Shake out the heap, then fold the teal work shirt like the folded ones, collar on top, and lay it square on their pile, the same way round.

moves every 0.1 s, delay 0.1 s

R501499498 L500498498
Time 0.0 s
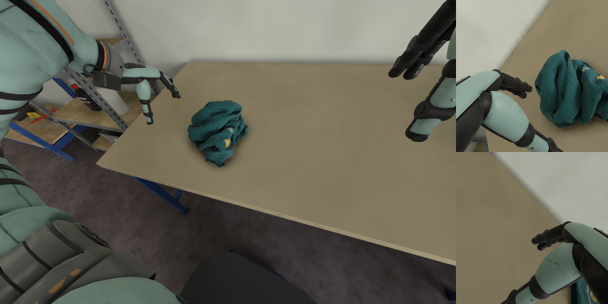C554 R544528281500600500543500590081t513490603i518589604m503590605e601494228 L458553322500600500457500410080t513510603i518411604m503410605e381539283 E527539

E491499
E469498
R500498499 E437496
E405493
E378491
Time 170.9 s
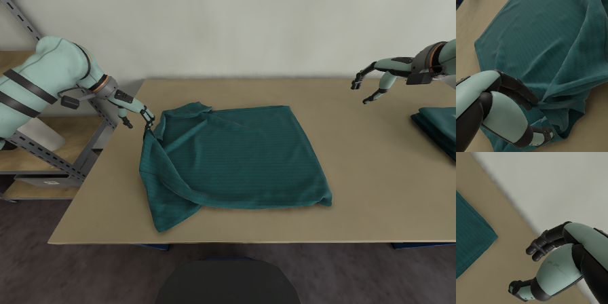C554 R594561342497599517483483597041t513513604i517566605m504566605e630524244 L432587336480598497404479482036t513485604i517436605m503436605e386553272 E500540

hold
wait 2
L496498495500500499500
L492499490500500498500
L488500486501501498500
L485501483501501497500
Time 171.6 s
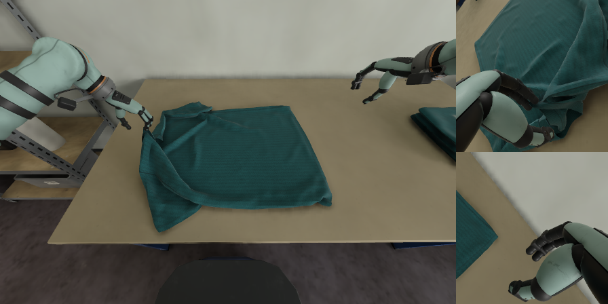C554 R594561342497599517483483597041t513513604i517566605m504566605e630524244 L430587334481598497403481482036t513485604i517436605m503436605e384553270 E500540

L483503480500501496500
L481504478500501496500
L482505477500501496500
L483507477500501496500
L483508477500502496500
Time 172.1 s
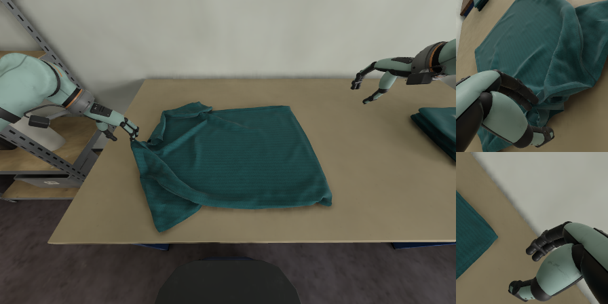C554 R594561342497599517483483597041t513513604i517566605m504566605e630524244 L421589324487599499402487484036t513485604i517436605m503436605e376552256 E500540

L484508476500502496500
L485509476500502495500
L487511477500503495500
L488514480500503496500
L489518484500503497500
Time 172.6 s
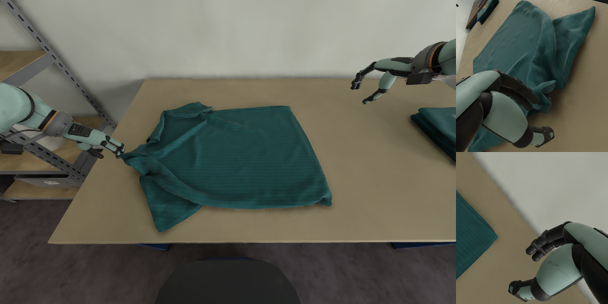C554 R594561342497598517483483597041t513513604i517566605m504566605e631524245 L413595312496600500401496488036t513485604i517436605m503436605e370548242 E500540

L492520493499502501500
L496519501499500505500
L500515504500500505500
L501510504500500504500
L501504502
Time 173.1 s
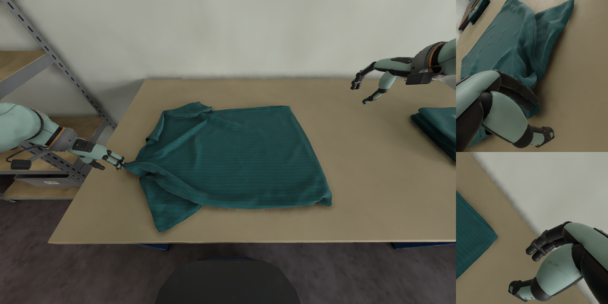C554 R594561342497599517483483597041t513513604i517566605m504566605e631524245 L410606309494600500401494491036t513485604i517436605m503436605e370551240 E500540

L500500500
hold
hold
Li500493500
Li500488501
Li501482499
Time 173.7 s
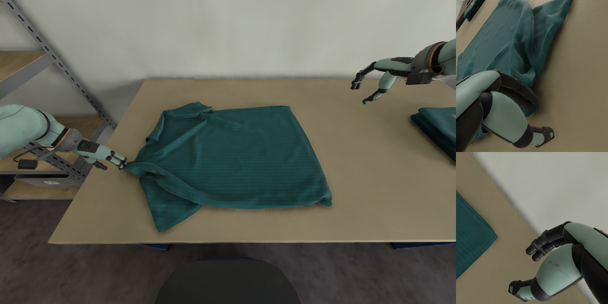C554 R594561342497599517483483597041t513513604i517566605m504566605e630524245 L410607310492600499401492490037t513485604i517435605m503436605e370553241 E500540

Li501482497
Li501482496
hold
Li501492498
Li500494498
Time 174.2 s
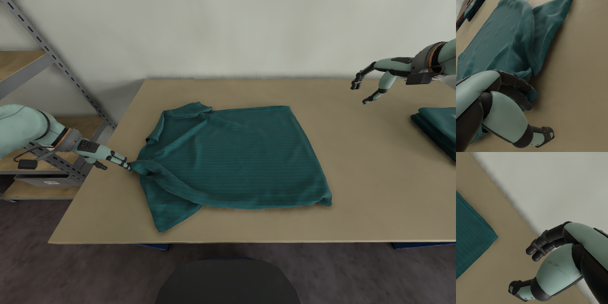C554 R594561342497599517483483597041t513513604i517566605m504566605e630524245 L410607310492600499401492490050t513485604i518409602m503436605e370553241 E500540

Li500494498
Li500495498
Li500496498
hold
L500498499
L499493498500499500500
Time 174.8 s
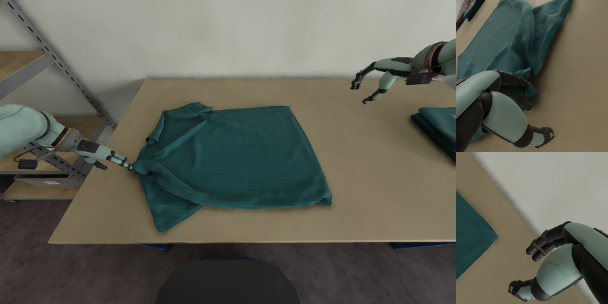C554 R594561342497599517483483597041t513513604i517566605m504566605e630524245 L410607310492600499401492490054t513485604i519400599m503436605e370552241 E500540

L498489497500498499500
L498487497500497499500
L498487497500497499500
L498487498500497499500
L498487498500497499500
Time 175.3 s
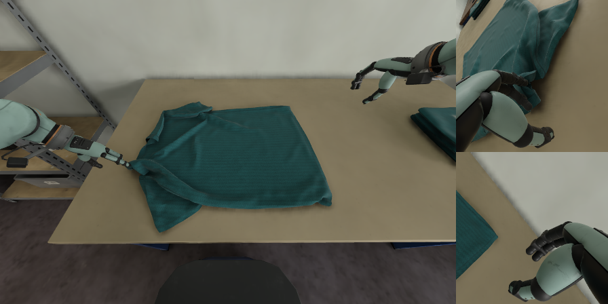C554 R594561342497599517483483597041t513513604i517566605m504566605e630524245 L409603309493600499401493487054t513485604i519400599m503436605e370549239 E500540

L498487497500498499500
L498489497500498499500
L499493498
hold
L500498499
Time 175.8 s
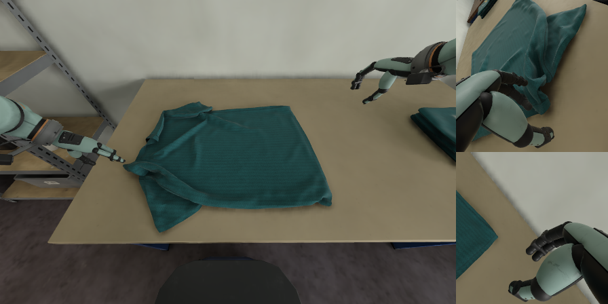C554 R594561342497599517483483597041t513513604i517566605m504566605e630524245 L408597309495600499402495482054t513485604i519400599m503436605e370544238 E500540

hold
L501498499t500502500i499519507m500498500
L503495503i499525507
L506492508500499501500i499525505
L510489514500498502500i500516501
L514487519500499503500i500511500
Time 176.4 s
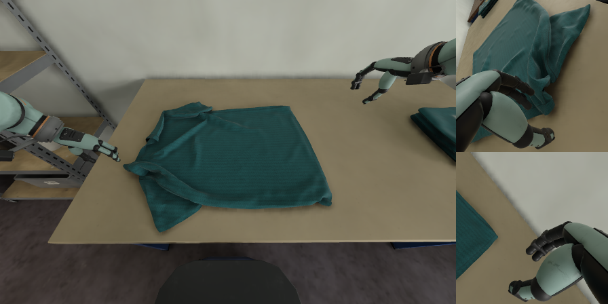C554 R594561342497599517483483597041t513513604i517566605m504566605e631524245 L409596311494600499402494482045t513486604i518422605m503434605e370546240 E500540

L516486523500499504500t500498500i500500501m500502500
L518487526500498504500t501488498i500503500m500504499
L520491528500498504500t500501500i500504500m501500500
L520495529500499504500t500496500i500506499m500501500
L520498530500499504500t499506501i500503500m500498501
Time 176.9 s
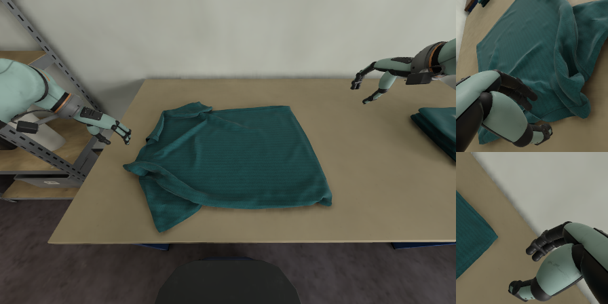C554 R594561342497599517483483597041t513513604i517566605m504566605e630524245 L418590324487599497403487479034t513481604i518432606m504437605e376552255 E500540

L520500530500499505500
L520502529500500505500
L519504528500500504500m500499500
L517506526500500504500
L515507522501500504500
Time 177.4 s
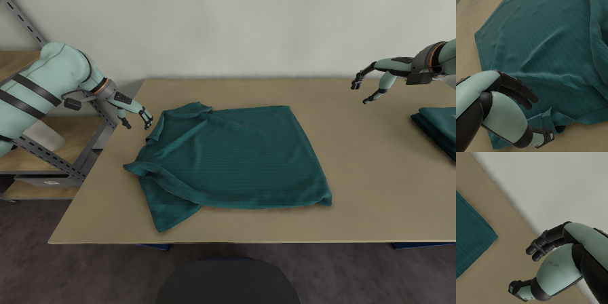C554 R594561342497599517483483597041t513513604i517566605m504566605e630524244 L428591341479598495405479479039t512486605i518435606m504435606e389555274 E500540

L512506517
L507505512501500501500
L503503505500500501500
hold
hold
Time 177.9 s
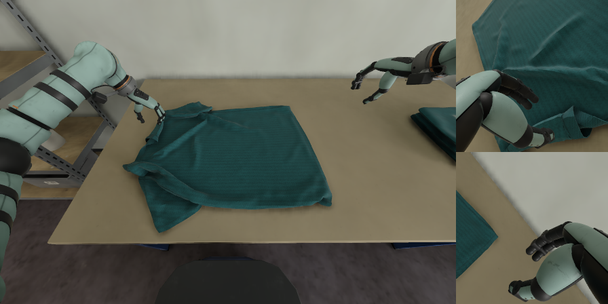C554 R594561342497599517483483597041t513513604i517566605m504566605e630524244 L434594350475597494406474479039t512486605i518435606m504434606e398557282 E500540

hold
L499501499500501501500
L499505500500501503500
L499508500500502505500
L499510500499503506500
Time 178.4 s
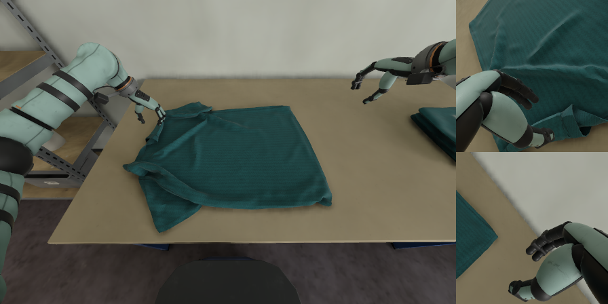C554 R594561342497599517483483597041t513513604i517566605m504566605e630524244 L434596350473596494406472480039t512486605i518435606m504434606e398557283 E500540

L499512500499503507500
L499515500499503507500
L499515500500503506500
L498514499500502504500
L499513499
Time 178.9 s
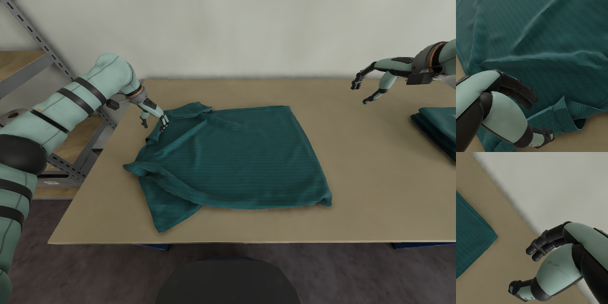C554 R594561342497599517483483597041t513513604i517566605m504566605e630524244 L433604351461592495409461486039t512486605i518435606m504434606e402559285 E500540

L499512499
L499509499
L499505498
L499502498
hold
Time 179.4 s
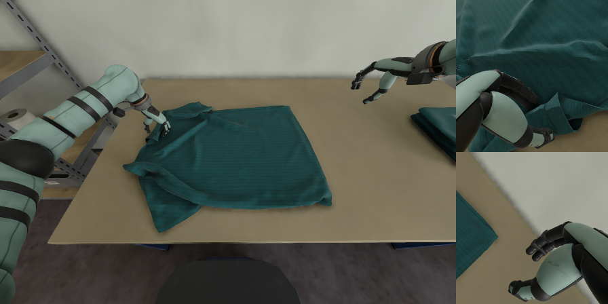C554 R594561342497599517483483597041t513513604i517566605m504566605e630524244 L432610350460591495410459487039t512486605i518435606m504434606e402563284 E500540

hold
Lt500497500i500504500m500503500
L499499499t500495500i500506500m500506500
Li500506500
L498498499t500495500i500507500m500506500
L498498499t500496500i500507500m500506500
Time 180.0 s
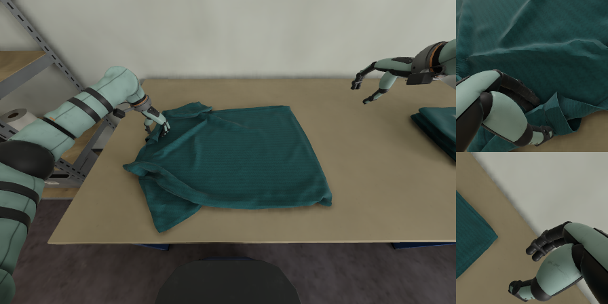C554 R594561342497599517483483597041t513513604i517566605m504566605e630524244 L432610350460591495410459487031t512483605i518440606m504439606e402563284 E500540

Lt500496500i500507500m500506500
L499499499t500495500i500507500m500506500
L498499499t500495500i500507500m500506500
Lt500495500i500507500m500506500
Lt500495500i500507500m500506500
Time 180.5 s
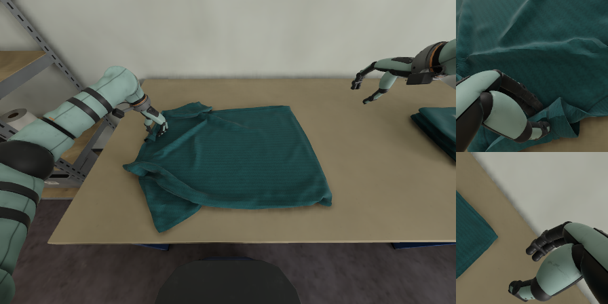C554 R594561342497599517483483597041t513513604i517566605m504566605e630524244 L431611351460591495410459487015t512477605i518450606m504447606e402563284 E500540

Lt500495500i500507499m500506499
Lt500495500i500508498m500506499
Lt500494500i500507498m500506500
Lt500494500m500505500
Lt500493500m500505500
